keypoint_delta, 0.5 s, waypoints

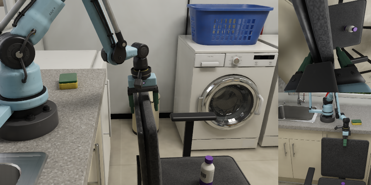R 21 414 820, 9 100 2, 99 -9 7, 75. Camera 1270, 0 40 92, 100 -1 0

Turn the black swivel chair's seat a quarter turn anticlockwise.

R529500399512499471481501539
